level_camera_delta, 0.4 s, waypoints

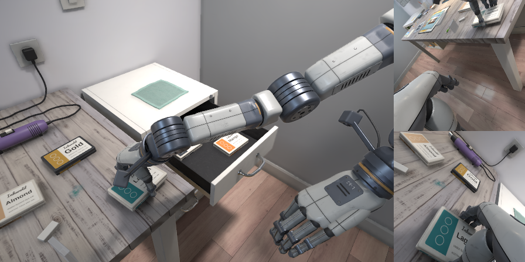R -145 458 360, -3 100 3, -82 -4 57, 80, tips 14 -2 125, 21 93 126, 4 93 126, -13 93 122, -28 103 103. L 199 404 218, 0 100 0, 97 0 23, 96, tips 15 12 123, 21 -106 124, 4 -106 125, -13 -107 122, -28 -104 102. Camera 640, 0 63 77, 100 0 0

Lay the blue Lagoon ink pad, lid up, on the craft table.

R501503500500500500485t499521501i500489501m500493500r500497500l500500500 L500500500
